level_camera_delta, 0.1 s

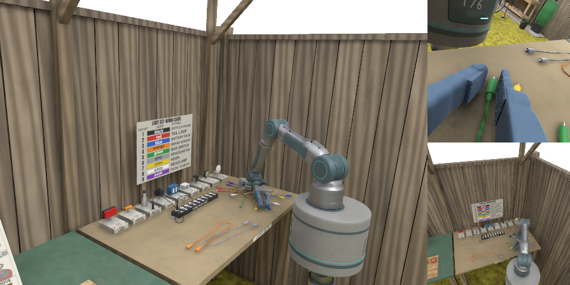R 308 754 1687, 10 36 -93, -98 -12 -16, 18. Base. Camera 1619, 1 23 97, 100 -5 0

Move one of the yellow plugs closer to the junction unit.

R497482504500500500516 B500500500
